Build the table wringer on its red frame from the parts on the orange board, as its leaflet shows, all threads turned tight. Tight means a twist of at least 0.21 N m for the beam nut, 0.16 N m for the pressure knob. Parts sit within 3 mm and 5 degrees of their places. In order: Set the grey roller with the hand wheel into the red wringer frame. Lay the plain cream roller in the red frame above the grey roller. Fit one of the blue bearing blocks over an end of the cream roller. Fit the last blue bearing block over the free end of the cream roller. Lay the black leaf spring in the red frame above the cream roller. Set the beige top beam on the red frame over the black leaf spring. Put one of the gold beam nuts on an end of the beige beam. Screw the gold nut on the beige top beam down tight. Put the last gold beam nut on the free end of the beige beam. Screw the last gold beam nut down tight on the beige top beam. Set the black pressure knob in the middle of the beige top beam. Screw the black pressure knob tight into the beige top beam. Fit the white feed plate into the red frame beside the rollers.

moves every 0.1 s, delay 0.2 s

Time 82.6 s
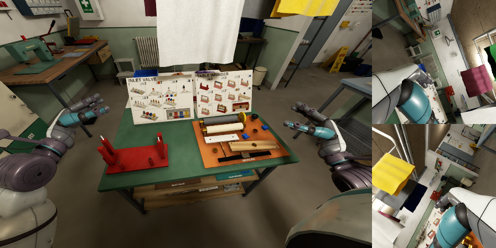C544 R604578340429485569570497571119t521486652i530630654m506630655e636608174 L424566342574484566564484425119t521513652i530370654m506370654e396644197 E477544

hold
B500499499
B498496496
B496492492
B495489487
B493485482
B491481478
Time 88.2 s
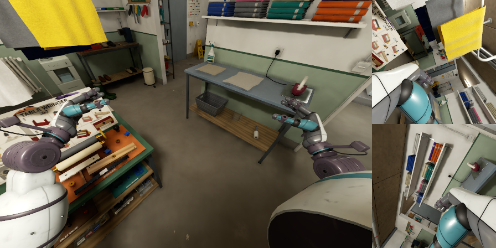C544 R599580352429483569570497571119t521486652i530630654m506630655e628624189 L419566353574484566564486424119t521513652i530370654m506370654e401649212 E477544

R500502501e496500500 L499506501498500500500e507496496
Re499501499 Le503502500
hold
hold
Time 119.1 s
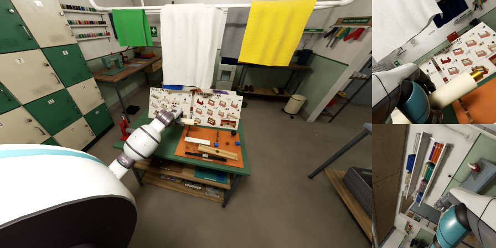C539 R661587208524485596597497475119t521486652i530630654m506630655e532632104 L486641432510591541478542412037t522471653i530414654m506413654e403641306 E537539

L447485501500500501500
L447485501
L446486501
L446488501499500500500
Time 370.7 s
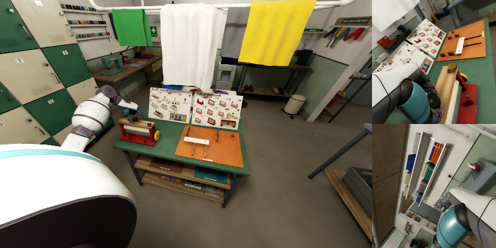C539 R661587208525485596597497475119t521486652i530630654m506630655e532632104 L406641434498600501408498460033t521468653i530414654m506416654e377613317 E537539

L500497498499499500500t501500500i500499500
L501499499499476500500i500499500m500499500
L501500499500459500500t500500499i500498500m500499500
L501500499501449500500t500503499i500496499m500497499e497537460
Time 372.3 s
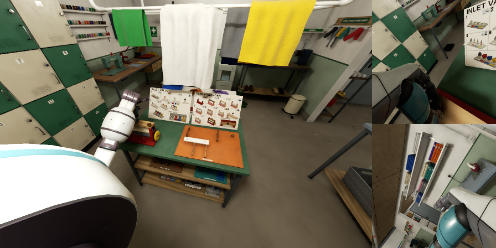C539 R661587208525485596597497475119t521486652i530630654m506630655e532633104 L406641435500600500577500436036t521470653i530413655m505414654e402635316 E537539

L498498498500534501500t502485496i500511497m500505498
L499498498500548500500t500483496i500512497m500505499
L499497498500555500500t500481495i500514496m500506499
L498497499501556499500
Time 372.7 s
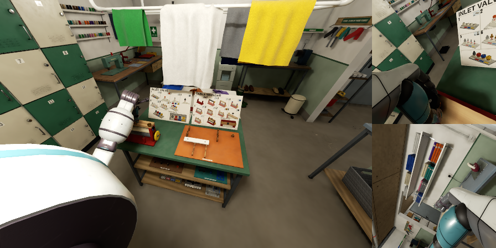C539 R661587208524485596597497475119t521486652i530630654m506630655e532632104 L407641435498600499546500411033t523467652i530415654m506414653e393633310 E537539

L498497499501555498500t500481495i499515496m500507498
L498496499501553498500t500482496i499514497
L498496499500552498500t500483496
L498496500500552498500t499484496i499513497
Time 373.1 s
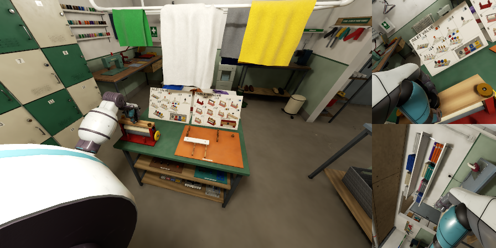C539 R661587208524485596597497475119t521486652i530630654m506630655e532632104 L406642434497600499469498405032t522467652i530415654m505415654e379624306 E537539

L498496500500552498500t499487497i500511498m501505499e493469529
L498496500499552498500t499488497i500509498m501504499e501467537
L499496500499549498500t500493499i500506499m501503500
L499496501499541499500t501499500i499501500m500501500
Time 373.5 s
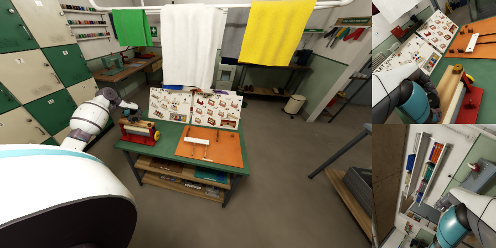C539 R661587208524485596597497475119t521486652i530630654m506630655e532632104 L406641434497600500417498444032t521467653i530415655m505415654e375614313 E537539

L499496500500525499500t501500500i499499500m499500500
L500497499500503500500m499499499
L501498499500482500500t500500499i500500499m500499499
L501499499500467500500t500500499i500499499m500499499
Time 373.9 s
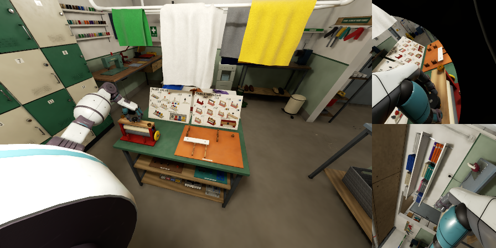C539 R661587208525485596597497475119t521486652i530630654m506630655e532632104 L405641434499600501401499487036t522470653i530413655m505414654e376603325 E537539

L500500500500463499500t500503500i500496500m500496500
L500500500501468499500
L500500500501478500500m500497500
L500500500501489500500t500502500m501499500
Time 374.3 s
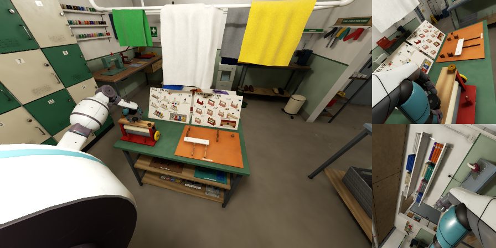C539 R661587208525485596597497475119t521486652i530630654m506630655e532632104 L406640434499600500415499448040t522471653i530411654m505411654e374610318 E537539

hold
L500501501
L500500501500500500500m500500501
L500500500500496500500t500501501
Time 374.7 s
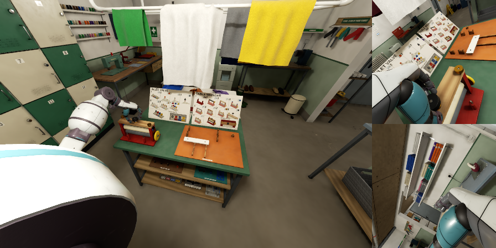C539 R661587208525485596597497475119t521486652i530630654m506630655e532632104 L406640434499600500423500436044t521473653i530410655m506409654e374614313 E537539

L500500500500487500500
L501501500500475500500t500501500
L501500500500462500500
L502500500500453501500e511524482
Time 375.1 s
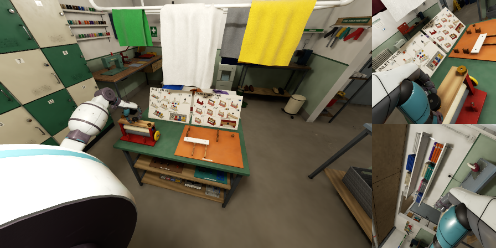C539 R661587208525485596597497475119t521486652i530630654m506630655e532632104 L406640434499600500436499423045t521475654i530410655m505409655e374616310 E537539

L502500501501450501500
L502500502502449501500
L501501501501449501500
L501500502501449501500t500498500i500503500m500503500
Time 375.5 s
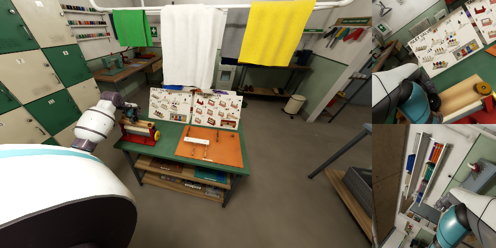C539 R661587209525485596597497475119t521486652i530630654m506630655e532633105 L406641435499600499491499400045t521475653i530410655m505409655e378624306 E537539

L501500502500449501500t500495500i500505500m500506500
L501500502500453502500i500505500
L501500501500463502500t500496500i500504500m500504500
L501500500500479502500t500499500i500502500
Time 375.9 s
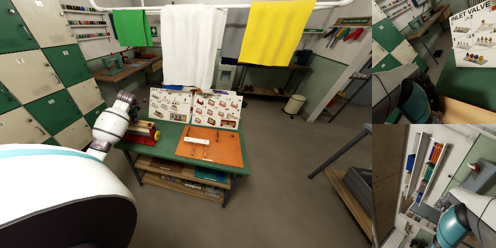C539 R661587209525485596597497475119t521486652i530630654m506630655e532633105 L406641435501600500560500420039t521472653i530413655m505413655e391631311 E537539

L500500499499502502500t501490498i500508498m500504498
L500500499499524501500t502482496i500513497m501506498
L500500499499542500500t502486497i500510497m501505498
L499500498499553500500t501485497i499511498m501505499
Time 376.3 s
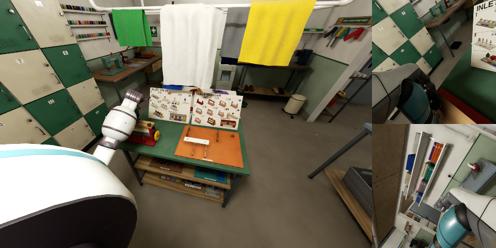C539 R661587209525485596597497475119t521486652i530630654m506630655e532632104 L406641435499600500568501427034t522469653i530415655m505416654e395632314 E537539

L499499498500557500500m500506499
L499499498500556499500
L499499498500553498500t499488497i500511497m500505498
L499499498500551498500t499490498i500509498m501504499
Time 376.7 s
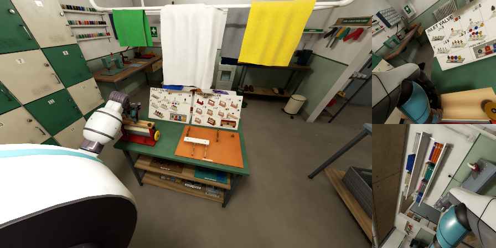C539 R661587209524485596597497475119t521486652i530630654m506630655e532632104 L407641435497600500498499400033t523468653i530414655m505416655e380625306 E537539

L498499499499550498500t499493499i500507499m501503499
L498499499499550498500t499494499i500506499e492473523
L499499499499551499500t499495499m500503499
L499499499499553499500t499496499i500505499
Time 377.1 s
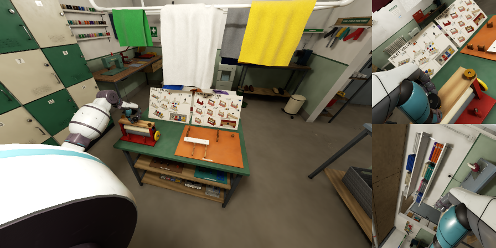C539 R661587209524485596597497475119t521486652i530630654m506630655e532632104 L406641434497600500439499421034t522469653i530414655m506416655e373617308 E537539

L498499500499548499500t500498500i500502500m500501500
L498499500498538499500t501499500i500499500m501500500
L499498499499516500500t501500500m500499500
L500499499499492500500i500499500m500499500
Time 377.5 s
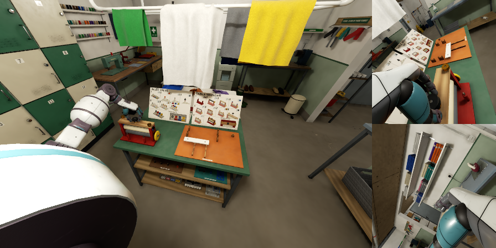C539 R661587208525485596597497475119t521486652i530630654m506630655e532632104 L406641434499600501402499479035t521470653i530414655m505415655e374604322 E537539

L500500499499471500500t500501500i500499500m500499500
L500500500500457500500t500502500i500498500m500498500e492529465
L500500500501451500500t500505500i499494500m500495500
L501500500502449500500t500504500i499496500m500495499
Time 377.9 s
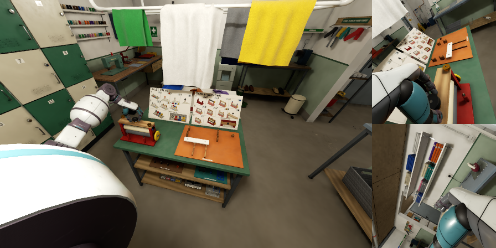C539 R661587208524485596597497475119t521486652i530630654m506630655e532632104 L406641434498600499407498462038t522471653i531412655m506413655e373604322 E537539

L501499500502450500500i500498500m500497500e502529470
L502500501502450500500
L502500501502450500500i500501499m500501500
L502500502501449501500e521523497
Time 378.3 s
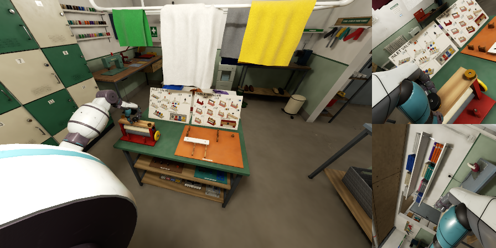C539 R661587208525485596597497475119t521486652i530630654m506630655e532632104 L406641434499600499456499410046t522475653i530408655m506408655e372616308 E537539

L501500502501447501500t500498500i500502500m500502500
L501500502501445501500t500495500i500504500m500505500
L501500502501444502500m500505500
L501499502501452502500t500495500i500505500m500505500
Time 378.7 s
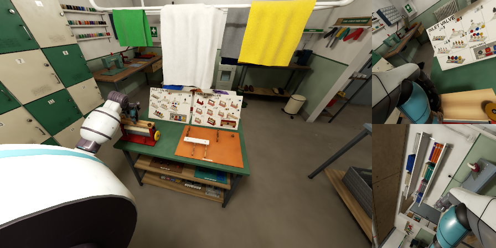C539 R661587209525485596597497475119t521486652i530630654m506630655e532633105 L406641435500600499528499404044t522474653i530410655m506410655e380625306 E537539

L501499501500463502500t500496499i500503499m500501499
L500500500500485502500t501486497i500509498m500503498
L500500500499509502500t503477493i499514496m500506497
L500500499499532501500t503479494i499513497
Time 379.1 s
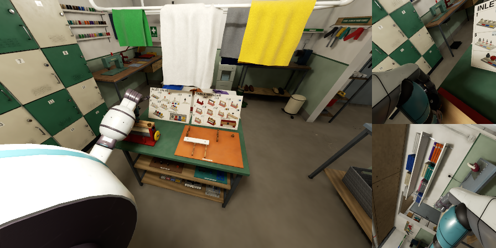C539 R661587208525485596597497475119t521486652i530630654m506630655e532633104 L406641435500600501578500438037t521471653i530414654m506414654e394630315 E537539

L499499499499548500500t502479495i499514497m500507499e461489473
L499499499500555500500t502480495i500514497
L499499499500555499500
L499499499500553499500t501482496i500513497m501505498
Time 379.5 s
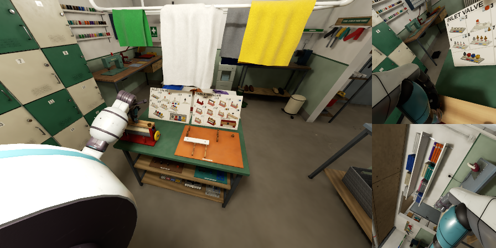C539 R661587208524485596597497475119t521486652i530630654m506630655e532632104 L406641435498600499539500408034t522468653i529414654m505415654e386628310 E537539

L499499499500552498500t500484496i500512497
L499499499500551498500t500486497i500511498m501504499
L499499499499550498500t500487497i500510498e490475517
L499498499499549499500i499509498
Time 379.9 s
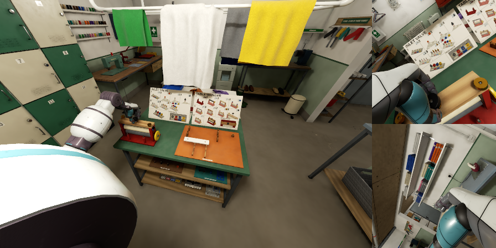C539 R661587208524485596597497475119t521486652i530630654m506630655e532632104 L406641434497600500465499406034t522469653i530414654m506415654e373619305 E537539

L499499499499550499500t501488498
L499499500499551499500t501490498i500507498m500504499
L499498500498544499500t501496499i500503499m500501499
L499498500498534500500t500499500i501499500m500499500
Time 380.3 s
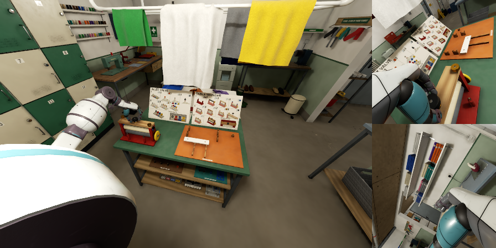C539 R661587208525485596597497475119t521486652i530630654m506630655e532632104 L406641434498600501408499461035t521469653i530414654m506415654e371604318 E537539

L499498499499511500500t500500499
L500499499500488500500i500499500m500499500
L500500498500474500500t500500499i500499500m500498500
L500499499500471500500t500502500i500497500m500497500
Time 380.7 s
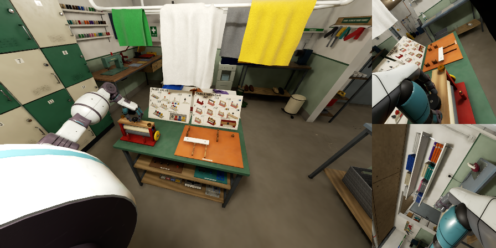C539 R661587208525485596597497475119t521486652i530630654m506630655e532632104 L405641434499600500402499480038t521471653i530413654m506413654e372600323 E537539

L500499500500480500500t500503500i500497500m500497500
L500500501501491500500m500497499
Lm500499500
Lt500501501
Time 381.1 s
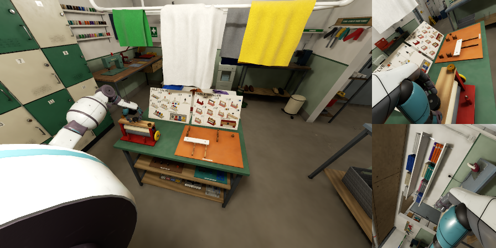C539 R661587208524485596597497475119t521486652i530630654m506630655e532632104 L406640434499600500411499454042t521472652i530410654m506410655e370604318 E537539

hold
L500499500500491500500t501501501
L501500500500479500500
L501501500500467500500
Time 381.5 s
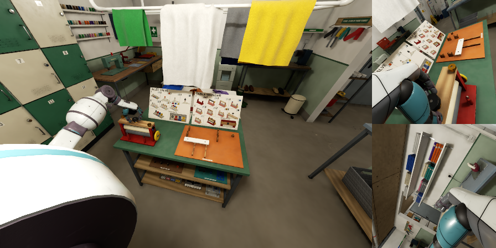C539 R661587208525485596597497475119t521486652i530630654m506630655e532632104 L405641434499600500414499449044t521474653i530410654m506409654e370605316 E537539

L501501500501459500500e500524474
L501500500501454500500
L501500500501453500500
L501499501501453501500e512521491
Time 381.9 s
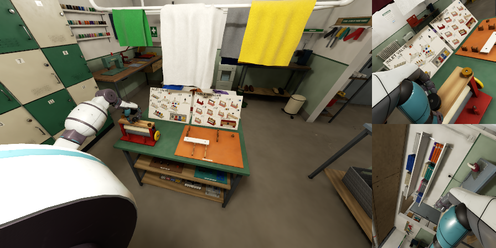C539 R661587208525485596597497475119t521486652i530630654m506630655e532632104 L406641434499600499453499412045t522474653i530410654m506409654e369614307 E537539

L501501501501451501500
L502501502501449501500t500498500m500501500
L501501502501447501500t500495500i500504500m500505500
L501500502501446501500t500495500
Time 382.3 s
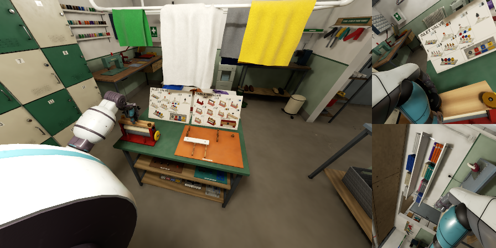C539 R661587208525485596597497475119t521486652i530630654m506630655e532633104 L406641435500600499522499402044t522474653i530410654m506410654e376622306 E537539

L501500501500453502500t500495500i500504500m500505500
L501500501500465502500t500499500i500501500m500501500
L501500501499488502500t501491498i499504499m500502499
L500500500499512502500t502483496i499509498m500504498
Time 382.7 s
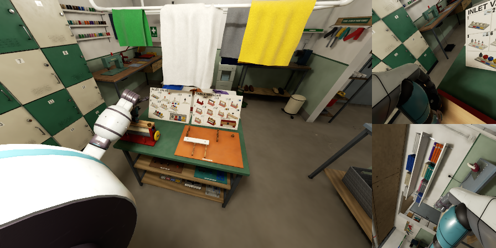C539 R661587208525485596597497475119t521486652i530630654m506630655e532633104 L406641435500600501574500432037t521471654i530413654m506415655e387626313 E537539

L499500499499534501500t502479495i499512498m500506498
L499499498499548500500t501483496i500510498
L499499498500554500500t500482496i500511498m501506499e461483473
L498499499500554499500t499485497i500509498
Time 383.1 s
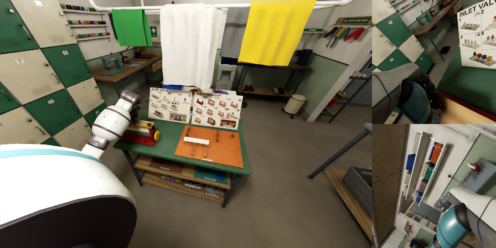C539 R661587208524485596597497475119t521486652i530630654m506630655e532632104 L406641435498600499547500412033t523468653i530414654m505415654e382624310 E537539

L498499499500552499500t499488497i500508498m501505499
L498499499500549499500t499490498i500506499m500504499
L499499499500548499500t498493498i500504499m500503499
L498499499499548498500t498495498i499503499m500502499e493478515
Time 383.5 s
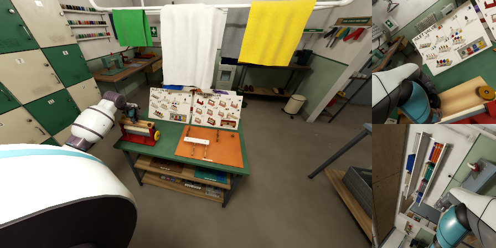C539 R661587208524485596597497475119t521486652i530630654m506630655e532632104 L406641434497600500475499403033t522468653i530414654m506415655e369615305 E537539

L498499499499548498500t499496499i499502499
L498499500499549499500i500504499
L499499500499551500500t500494499i500505499m501504499
L499499500499546500500t500497500i500502500m500502500
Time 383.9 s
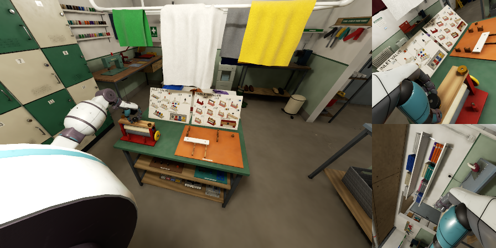C539 R661587209524485596597497475119t521486652i530630654m506630655e532632104 L406641434498600501424499434035t521468653i530413654m505414654e368609310 E537539

L499499500498537499500t500499500i500499500m500499500
L499499500498516499500t500500499
L499499500499492500500t500500499i500498500m500498500
L500499499500472500500t500501500
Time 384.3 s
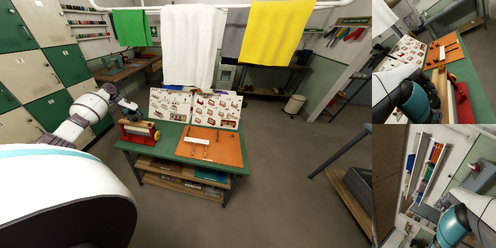C539 R661587209525485596597497475119t521486652i530630654m506630655e532633104 L405641434499600501401499488036t521469653i530413654m505414655e371597324 E537539

L501499498500459500500t500502500i500498500m500498500
L501500499501453500500t500503500i500497500m500497500e489528461
L501500500501453500500
L501500501502454500500i500499500
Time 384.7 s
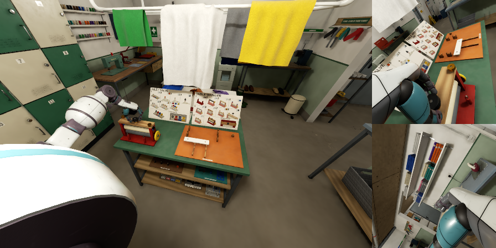C539 R661587209524485596597497475119t521486652i530630654m506630655e532632105 L406641434498600499415498447040t521471653i530411654m505411655e368601318 E537539

L501500501502454500500t500502500m500499500
L501500501502454500500e507521486
L501500501501454500500
L502500501501452501500
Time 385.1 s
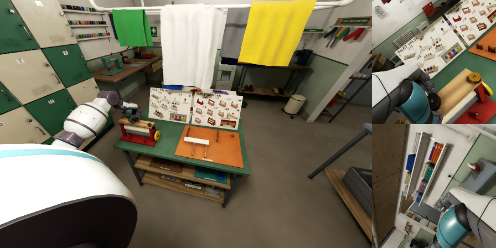C539 R661587209525485596597497475119t521486652i530630654m506630655e532633105 L406641434499600499474499403044t521474653i530409654m505409655e367612305 E537539

L501500502501449501500t500499501i500501501m500503500
L501501502501446501500t500496501i500504501m500505500
L501500502501446502500i500505500m500505500
L501500502500455502500t500499500i500503500m500501500
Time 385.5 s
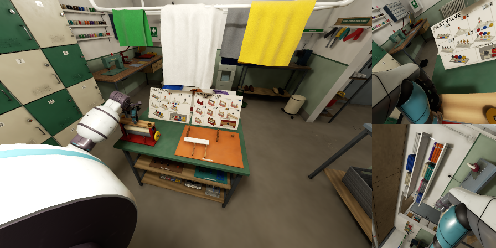C539 R661587209525485596597497475119t521486652i530630654m506630655e532633105 L406641435501600500545500410042t521473653i530410655m505412655e376620309 E537539

L501499501500470502500t501492498i500506498m500503499
L500500500499495502500t501486497i499509498m501504499
L500500499499519502500t502482496i499511497m501506498
L499499499499540501500t502482496i499512497
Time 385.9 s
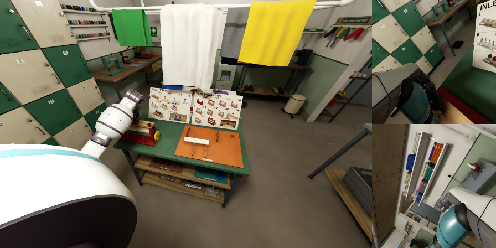C539 R661587209525485596597497475119t521486652i530630654m506630655e532633104 L406641435500600501579501438036t521470653i530414654m505414654e385623316 E537539

L499500498499551500500m500505499
L499499498500554499500t501484497i500511498
L499499498500553499500t500486497i500510498m500504499
L499499499500550499500t499487497i500509498
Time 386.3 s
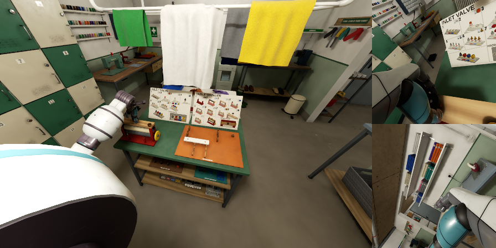C539 R661587209524485596597497475119t521486652i530630654m506630655e532632104 L407642435498600499523500403033t522468653i530414654m506416654e373618307 E537539

L499499499500548499500t499490498i500508499m500503499
L499499499500546498500t499492498i500507499
L498499499499546498500t499494499i500506499m500503499
L498499500499546499500t499495499m501502499
